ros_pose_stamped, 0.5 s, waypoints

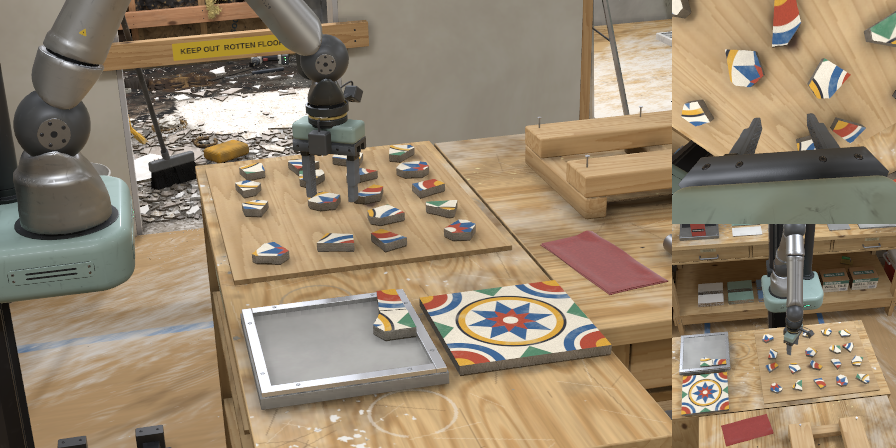R 472 -18 70, 0 -1 -100, 82 -57 0, 65. Base. Camera 200 -1729 723, 15 91 -38, 98 -18 -5
pose: {position: {x: 0.4718, y: -0.0178, z: 0.0698}, orientation: {x: 0.887, y: 0.461, z: -0.001, w: 0.003}}
gripper: {position: 0.0649}
base: {forward: 0.0000, left: 0.0000, turn_left: 0.000}

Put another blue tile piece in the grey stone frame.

pose: {position: {x: 0.4704, y: 0.0639, z: 0.0578}, orientation: {x: 0.909, y: 0.416, z: 0.000, w: 0.002}}
base: {forward: 0.0000, left: -0.0001, turn_left: 0.000}
